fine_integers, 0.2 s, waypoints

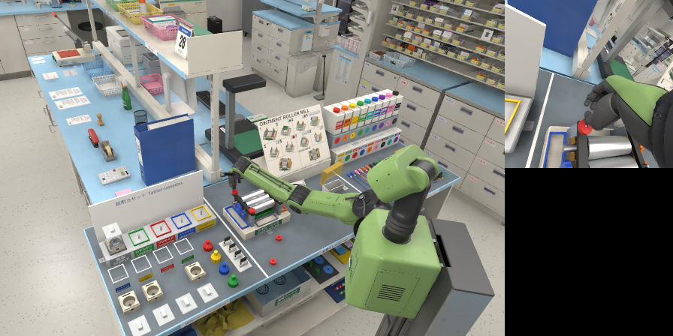R 591 -600 142, 3 0 -100, 34 -94 1, 12, tips 15 45 118, 24 72 126, 7 72 125, -10 40 66. Base. Camera 325 689 1209, 11 -80 -58, -98 -18 5
59111,-60035,14180,30893,5467,433,1232,1498,4482,11815,2358,7200,12582,667,7227,12532,-997,4018,6582,0,0,0

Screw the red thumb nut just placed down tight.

58682,-59910,13380,31010,5423,153,6528,-102,-918,12015,2360,7195,12584,670,7231,12533,-999,4017,6591,-2,0,-9
